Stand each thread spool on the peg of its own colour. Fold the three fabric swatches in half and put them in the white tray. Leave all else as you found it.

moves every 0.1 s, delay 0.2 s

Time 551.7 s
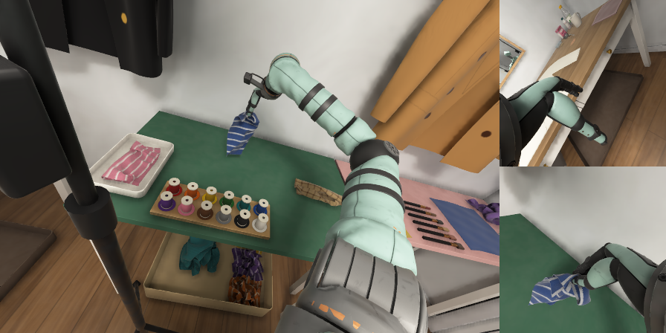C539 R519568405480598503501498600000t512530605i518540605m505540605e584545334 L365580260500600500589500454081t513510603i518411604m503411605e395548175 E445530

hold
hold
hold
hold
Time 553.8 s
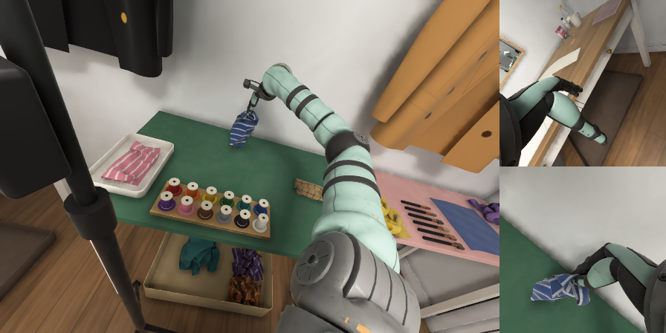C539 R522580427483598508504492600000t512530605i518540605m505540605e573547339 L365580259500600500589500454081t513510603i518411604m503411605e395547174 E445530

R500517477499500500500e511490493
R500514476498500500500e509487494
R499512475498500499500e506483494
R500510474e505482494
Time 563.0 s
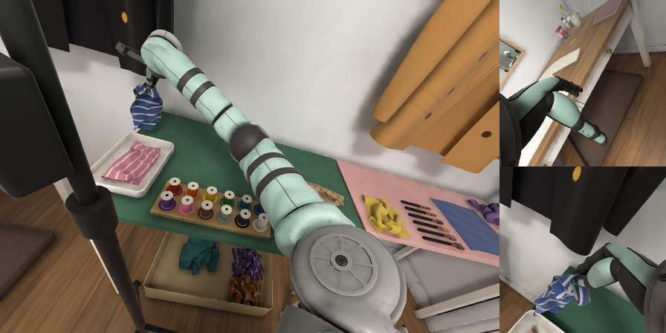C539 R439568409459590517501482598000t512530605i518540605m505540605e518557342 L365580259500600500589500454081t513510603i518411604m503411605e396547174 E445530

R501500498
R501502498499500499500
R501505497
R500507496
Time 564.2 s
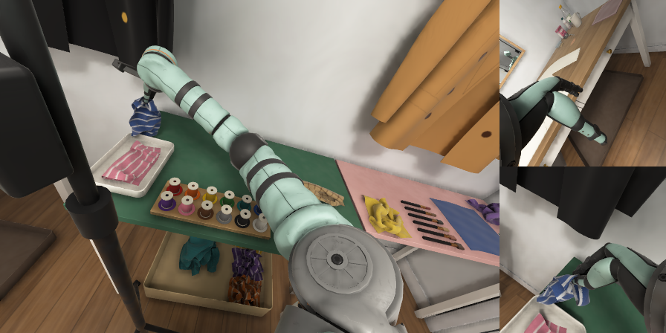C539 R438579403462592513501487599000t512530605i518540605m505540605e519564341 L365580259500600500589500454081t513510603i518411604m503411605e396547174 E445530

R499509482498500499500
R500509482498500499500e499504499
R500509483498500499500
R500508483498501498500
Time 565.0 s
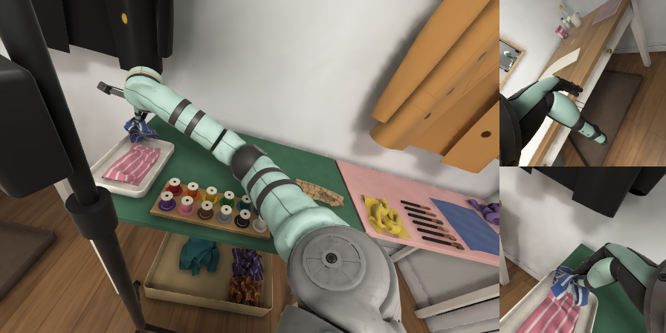C539 R436589389466594508501492600000t512530605i518540605m505540605e521570340 L365580259500600500589500454081t513510603i518411604m503411605e395547175 E445530

R499509483498500497500
R499510483499500496500
R499510483499500496500
R499510483498500497500
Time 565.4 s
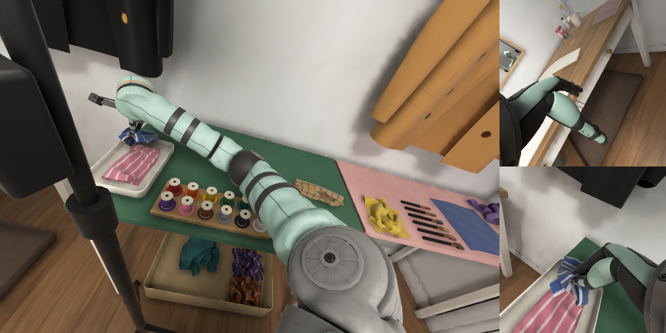C539 R436594381470595505501495600000t512530605i518540605m505540605e520574338 L365580260500600500589500454081t513510603i518411604m503411605e396547175 E445530

R500511483498500497500
R500511484499500496500
R499510485499500496500
R499510485499500497500
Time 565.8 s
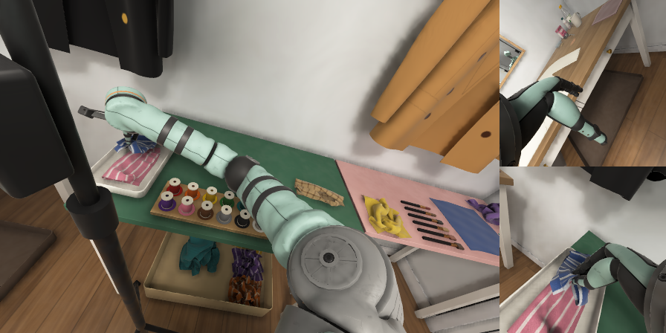C539 R435600374475597504501497600000t512530605i518540605m505540605e518578336 L365580260500600500589500454081t513510603i518411604m503411605e396547175 E445530

R499511485499501497500
R500511486498500497500
R500510488498500497500
R500508490499500498500
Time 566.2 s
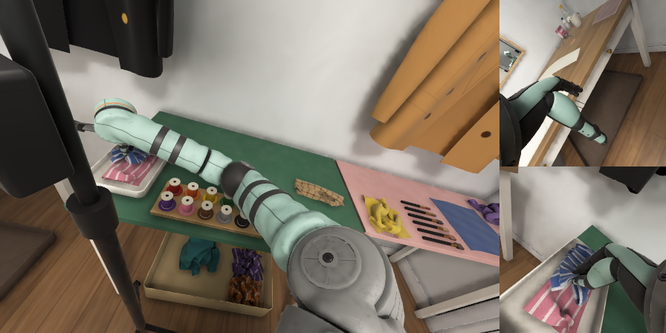C539 R435606367480598502501498600000t512530605i518540605m505540605e516581334 L365580260500600500589500454081t513510603i518411604m503411605e396547175 E445530

R500507491500500498500
R500505492
R500503494499500499500e497499499
R501501496499500499500
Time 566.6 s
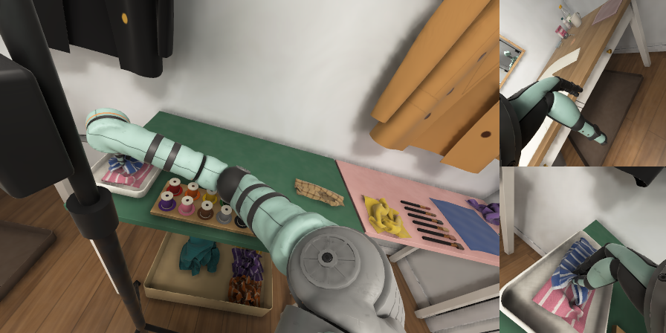C539 R434610363483599501501499600000t512530605i518540605m505540605e515583333 L365580260500600500589500454081t513510603i518411604m503411605e396547175 E445530

R501500498
hold
hold
R501498499
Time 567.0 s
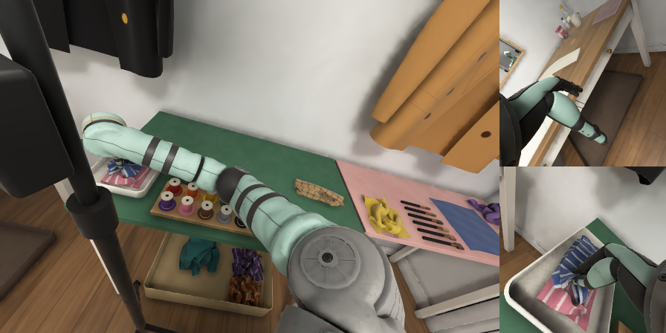C539 R434611362484599500501500600000t512530605i518540605m505540605e515583333 L365580260500600500589500454081t513510603i518411604m503411605e396547175 E445530

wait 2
R501499499
R501500499500500499500
R501500499501500498500
R501501499501500498500
R501502498501500498500
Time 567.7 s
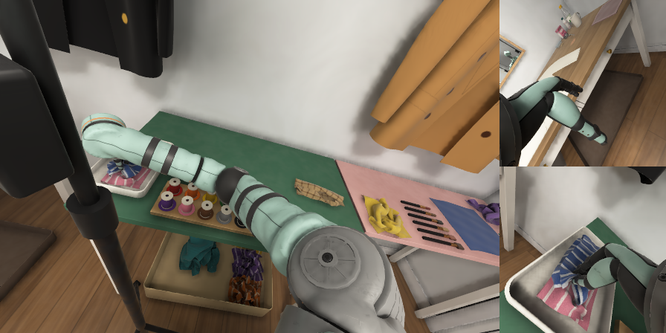C539 R434612362486599501501500600000t512530605i518540605m505540605e514583332 L365580260500600500589500454081t513510603i518411604m503411605e396547175 E445530

R501502498501500498500
R501501499501500498500
hold
R501499499
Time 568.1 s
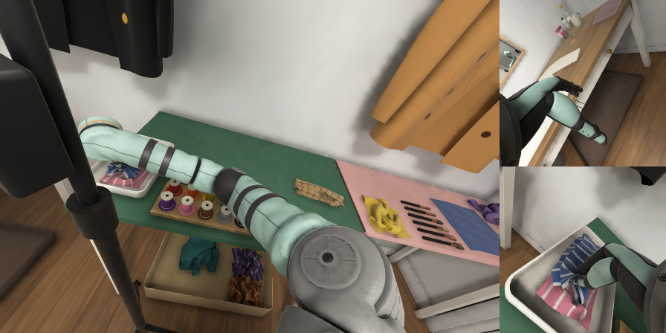C539 R434613362489599502501498600000t512530605i518540605m505540605e513583332 L365580260500600500589500454081t513510603i518411604m503411605e396547175 E445530

hold
R501498499
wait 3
R501499499
hold
R501500499
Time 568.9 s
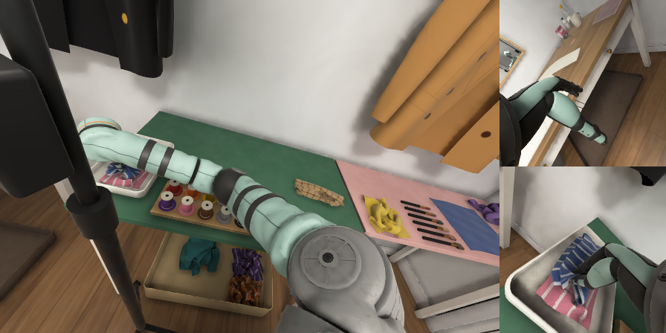C539 R434614362489599502501498600000t512530605i518540605m505540605e513583332 L365580260500600500589500454081t513510603i518411604m503411605e396547175 E445530

hold
R501500500
R501500500
hold
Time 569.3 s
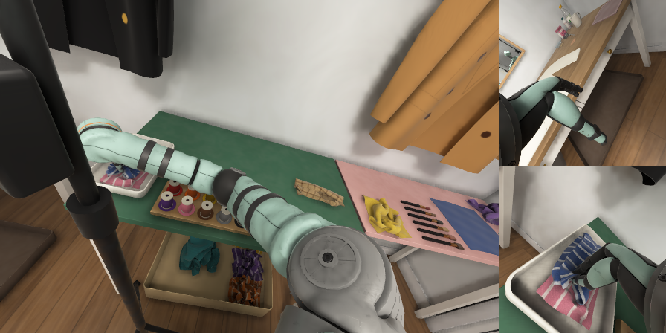C539 R434614362489599502501498600000t512530605i518540605m505540605e513583332 L365580260500600500589500454081t513510603i518411604m503411605e396547175 E445530

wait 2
R501498498t504526488i498486493m499495496
R501498497t502510496i499502500m499507500
R501498496t501490499i500519501m499518501
R501498496t502482500i500523501m500521501
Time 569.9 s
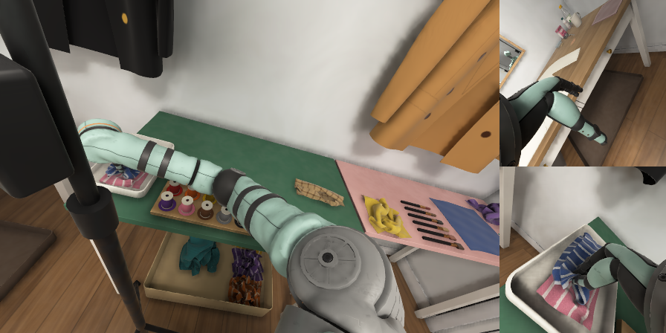C539 R434615361489599502501498600000t511531605i517541605m503542604e513584331 L365580260500600500589500454081t513510603i518411604m503411605e396547175 E445530

R501498497t502478500i500522499m500517500
R501499497t500487500m500512500
R501499496m500506500
R501498496i500502500
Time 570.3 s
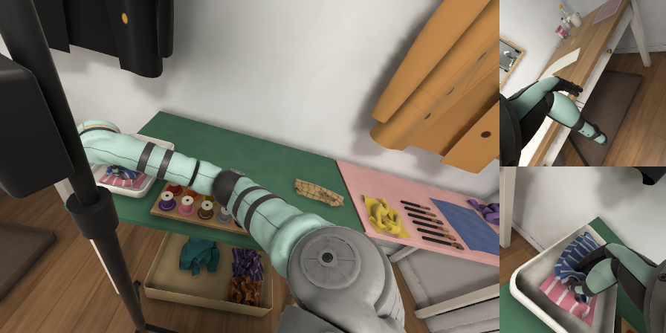C539 R434615360489599502501498600035t513515604i518563605m503561605e513584331 L365580260500600500589500454081t513510603i518411604m503411605e396547175 E445530

R501498496i500500501
R501498496t500501500
R501499496
R500500496
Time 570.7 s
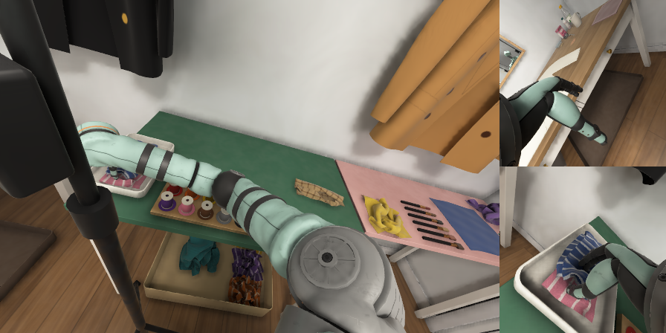C539 R434615359489599502501498600041t513512604i517566605m503566605e513585331 L365580260500600500589500454081t513510603i518411604m503411605e396547175 E445530

R500500497
R501500497
R501500497
R501500498
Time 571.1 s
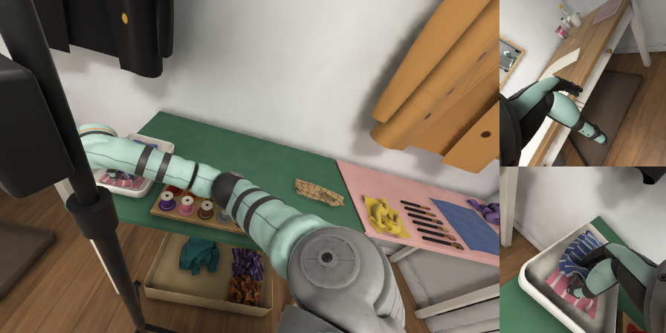C539 R434615358489599502501498600040t513513604i517566606m503566605e513585330 L365580260500600500589500454081t513510603i518411604m503411605e396547175 E445530

hold
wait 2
R501497499
R501495500
R501493500
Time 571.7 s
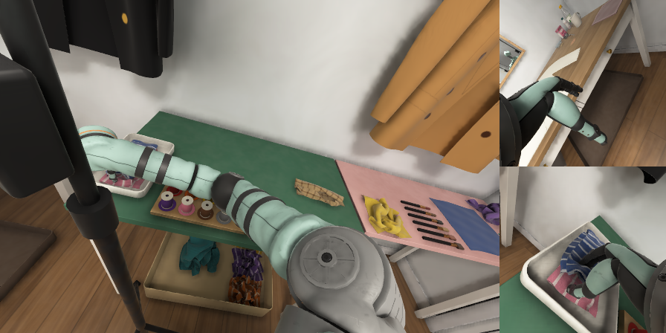C539 R434616357489599502501498600040t513513604i517566606m503566605e513586330 L365580260500600500589500454081t513510603i518411604m503411605e396547175 E445530

R502491500
R502488500500500501500
R502486501
R502485502500500501500
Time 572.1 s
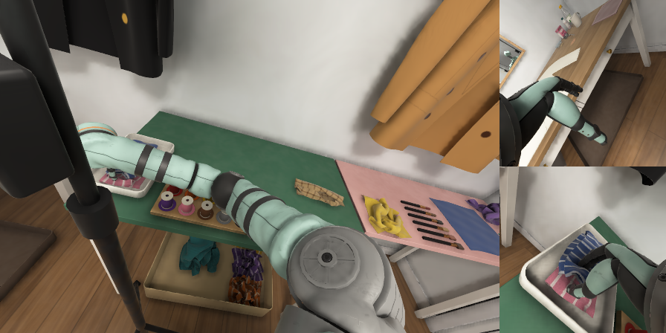C539 R434613357489599502501498600040t513513604i517566606m503566605e513585331 L365580260500600500589500454081t513510603i518411604m503411605e396547175 E445530

R503485503500500501500
R504485503500500501500
R504486503
R504488503500500501500
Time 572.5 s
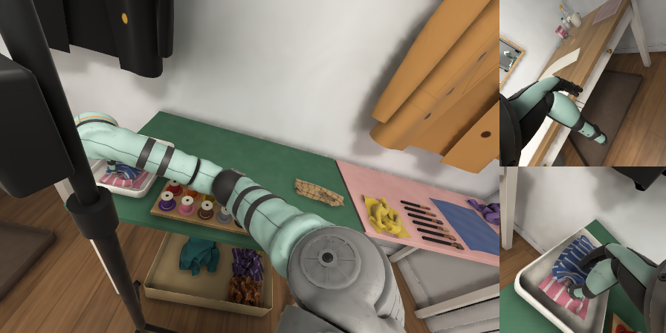C539 R434608359488599502501498600040t513513604i517566606m503566605e513583331 L365580260500600500589500454081t513510603i518411604m503411605e396547175 E445530

R503491503
R502493502
hold
R501497500
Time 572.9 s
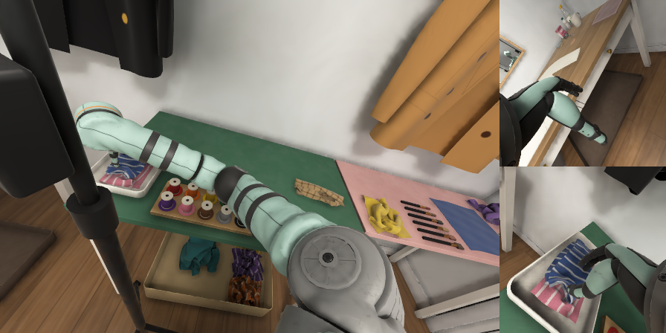C539 R436604360486599502501498600040t513513604i517566606m503566605e514582333 L365580260500600500589500454081t513510603i518411604m503411605e396547175 E445530

hold
hold
hold
R503497500
R505496501
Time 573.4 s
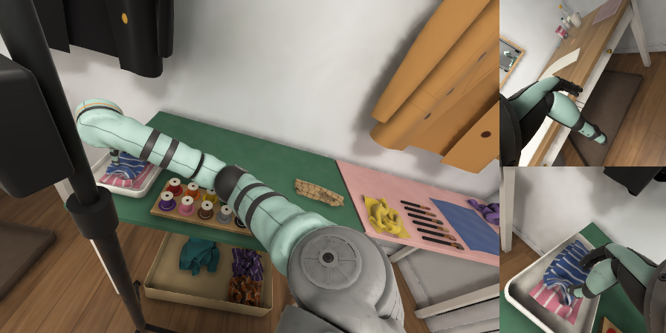C539 R436603361486599502501498600040t513513604i517566606m503566605e514582333 L365580260500600500589500454081t513510603i518411604m503411605e396547175 E445530

R508495503
R511494505500501500500
R514492507501501500500
R516490509
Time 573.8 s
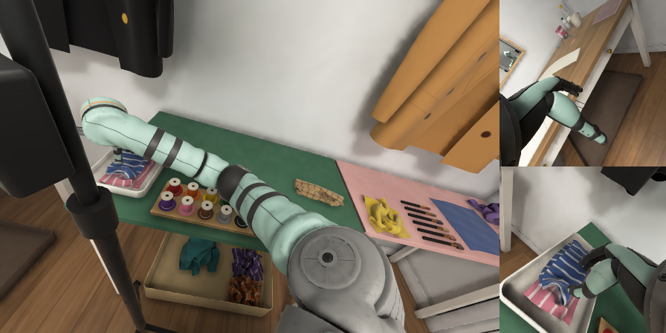C539 R438602362486599502501498600040t513513604i517566606m503566605e515581333 L365580260500600500589500454081t513510603i518411604m503411605e396547175 E445530

R520488512
R524486513500501499500e517492509
R527485515501501499500
R531485516501501499500
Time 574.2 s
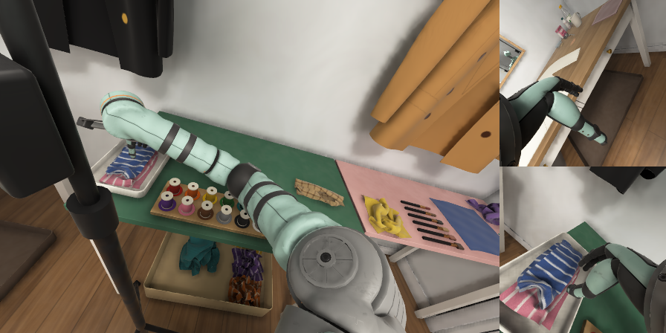C539 R447597368487599503502497600040t513513604i517566606m503566605e523580337 L365580260500600500589500454081t513510603i518411604m503411605e396547175 E445530

R536486515501501499500
R540487515
R543489513501501500500
R544491510501502499500
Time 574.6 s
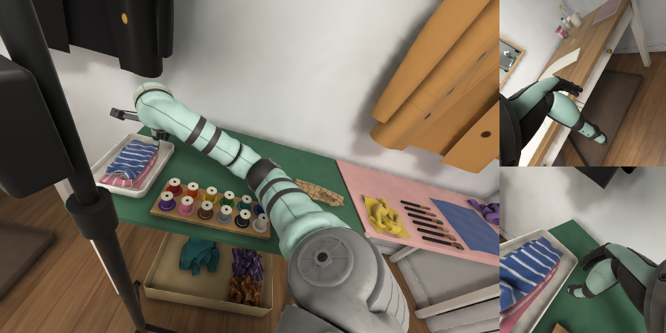C539 R462591375487599505503496600040t513513604i517566606m503566605e537577341 L365580260500600500589500454081t513510603i518411604m503411605e396547175 E445530

R545493508
R545496506501501499500
R545498504501502499500
R545498503501502499500
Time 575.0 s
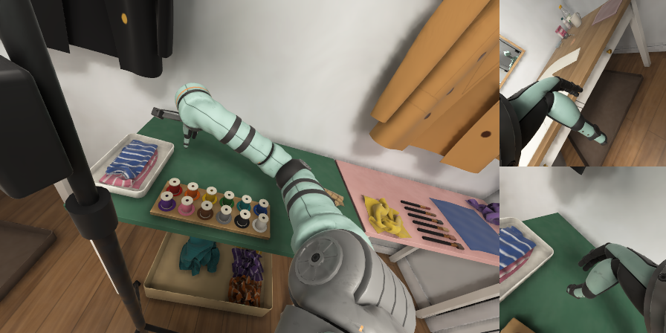C539 R482589379488599507505494600040t513513604i517566606m503566605e556573341 L365580260500600500589500454081t513510603i518411604m503411605e395548175 E445530

R546498503501501499500e539497489
R546498503501501499500e536501486
R546499503501502499500e533504483
R546499503e530508481
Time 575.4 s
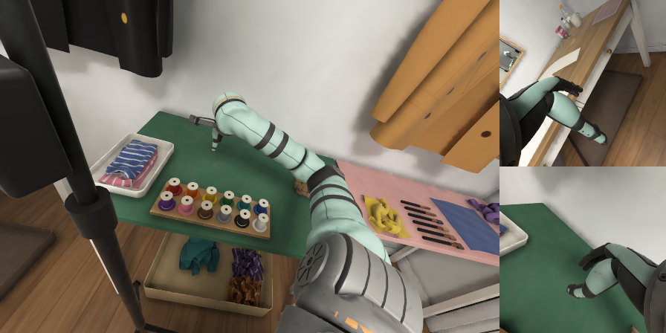C539 R502589381489599509507492599040t513513604i517566606m503566605e575571336 L365580260500600500589500454081t513510603i518411604m503411605e395548175 E445530

R546500503500502498500e526512481
R546500504
R546499504500502498500
R546499503499502497500
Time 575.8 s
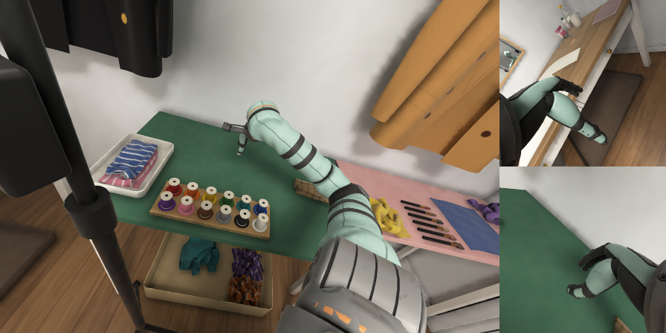C539 R522589383490599509509492599040t513513604i517566606m503566605e588576326 L365580260500600500589500454081t513510603i518411604m503411605e395548175 E445530

R546500503499502497500
R546500503500502498500
R546501502500502498500
R546503500499502498500e510513479
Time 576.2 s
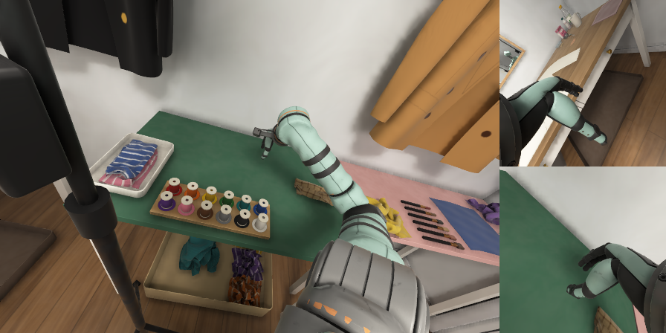C539 R540589384493599509510492599040t513513604i517566606m503566605e595579319 L365580260500600500589500454081t513510603i518411604m503411605e395547175 E445530

R546505498499502498500
R545507497500502498500
R544508496500502498500
R542509495499502498500
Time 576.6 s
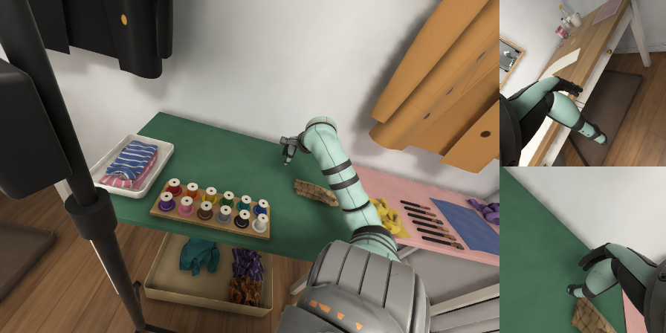C539 R563592384496600508513492599040t513513604i517566606m503566605e601587306 L364581260500600500589500454081t513510603i518411604m503411605e395548175 E445530

R539510494499502498500
R537510493500501498500e504510482
R533508493500501498500e502510484
R529507494
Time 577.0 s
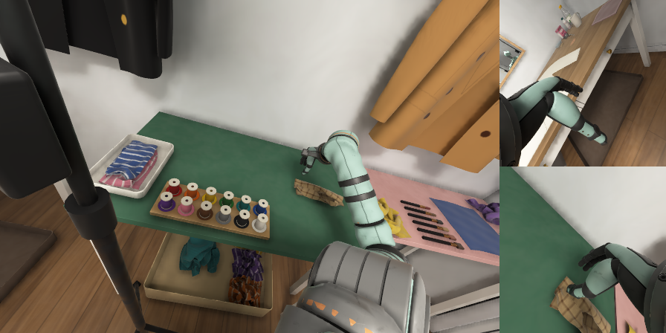C539 R580597382498600507515493599040t513513604i517566606m503566605e605590296 L364581260500600500589500454081t513510603i518411604m503411605e395548175 E445530

R525506495500501498500
R521505496
R516504496500501499500
R513503497
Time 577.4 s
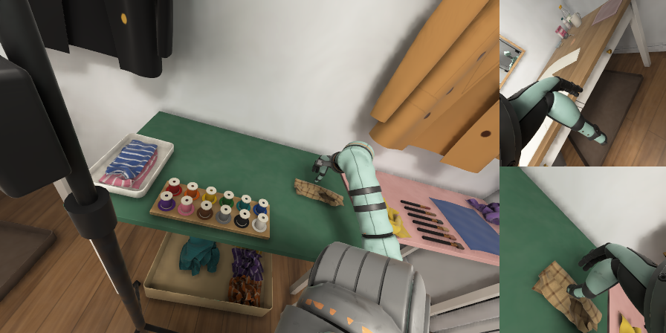C539 R592600380500600507516493599040t513513604i517566606m503566605e606592291 L365580260500600500589500454081t513510603i518411604m503411605e395548175 E445530

R509501498
R505500498
R503499498
hold
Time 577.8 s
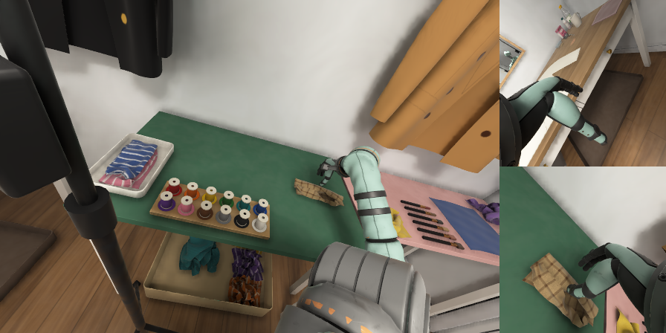C539 R596602379501600507516493598040t513513604i517566606m503566605e606593289 L365580260500600500589500454081t513510603i518411604m503411605e395548175 E445530

R500498499
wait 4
R499498499
hold
hold
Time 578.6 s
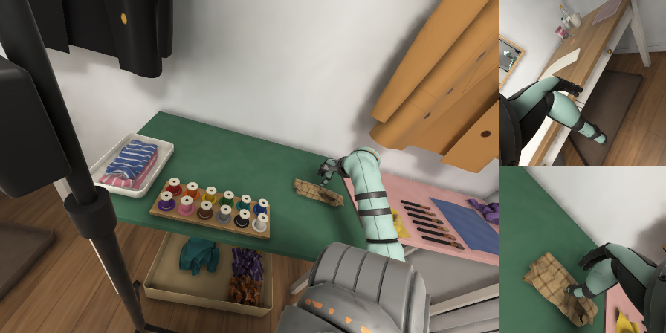C539 R596602379501600507516493598040t513513604i517566606m503566605e606592289 L365580260500600500589500454081t513510603i518411604m503411605e395548175 E445530

hold
R501499498499501500500
R502500497
R503500496498501501500
R505501494497502501500
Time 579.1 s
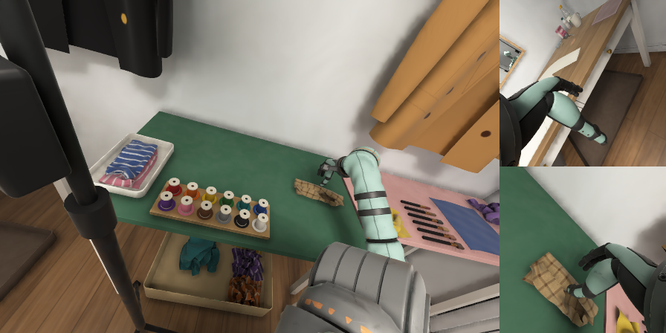C539 R596602379501600506517494598040t513513604i517566606m503566605e606592289 L365580260500600500589500454081t513510603i518411604m503411605e395548175 E445530

R506502492496503501500
R507503491495503501500
R508504490494503501500
R509505489494504501500
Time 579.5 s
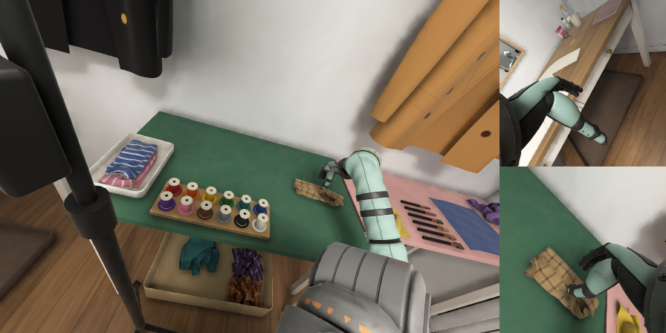C539 R598603377500600502520498598040t513513604i517566606m503566605e607591288 L365580260500600500589500454081t513510603i518411604m503411605e395548175 E445530

R509507489493504502500
R508508490493504502500e501499499
R506510492495503501500
R504513494497502500500
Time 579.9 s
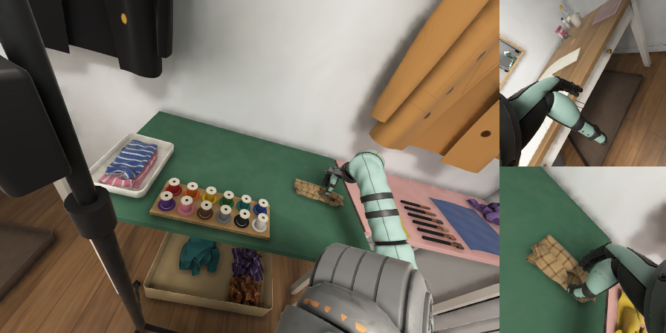C539 R602606372498600492525508596040t513513604i517566606m503566605e609589286 L364580260500600500589500454081t513510603i518411604m503411605e395548175 E445530

R502513497
R501510498
R500508498
R500506499
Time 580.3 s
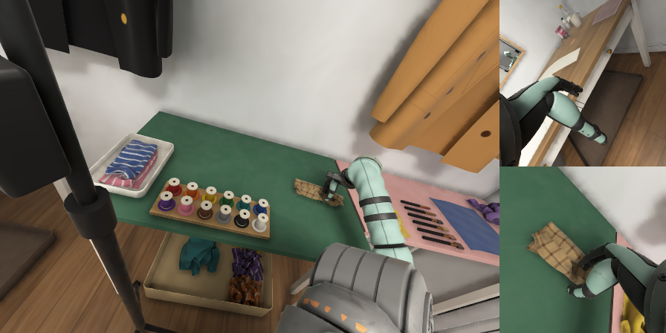C539 R603612370496599487529514595040t513513604i517566606m503566605e608591285 L364580260500600500589500454081t513510603i518411604m503411605e395548175 E445530

R500504499
R500502499
hold
hold
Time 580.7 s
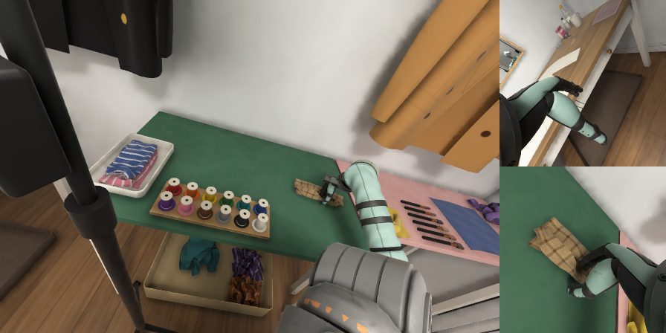C539 R603616370496599487528514595040t513513604i517566606m503566605e607593284 L364580260500600500589500454081t513510603i518411604m503411605e395548175 E445530

hold
R500499499t500505500i500494500m500495500
R500499499502500500500
R499500499i500494500m500495500
R499500498502500499500t500504500i500494500m500495500
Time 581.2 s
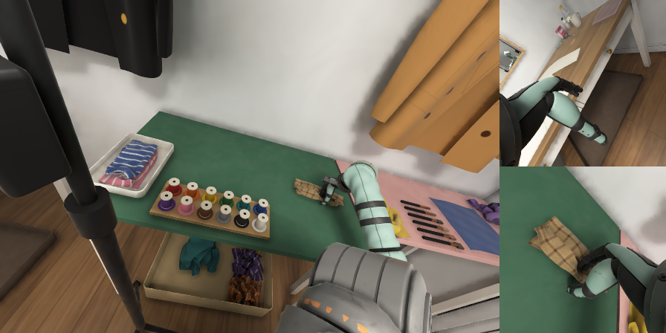C539 R603616370497599487528513595036t513515604i517563606m503564605e607593284 L364580260500600500589500454081t513510603i518411604m503411605e395548175 E445530

R499499499503500499500i500494500m500495500
R499499499t500503500i500493500m500495500
R500499499501500500500t500503500i500493500m500495500
R500499499t500504500i500493499m500495500
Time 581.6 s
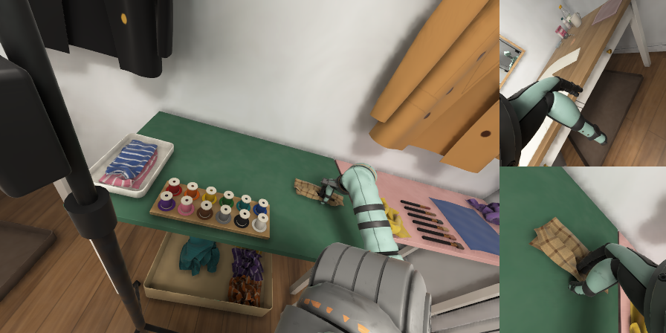C539 R603617370497600491529509595024t513520604i517555606m503557605e606595282 L364580260500600500589500454081t513510603i518411604m503411605e395548175 E445530

Ri500493499m500495500
Rt500504500i500494500m500495500
Rt500504500m500495500
Rt500504500i500495500m500495500
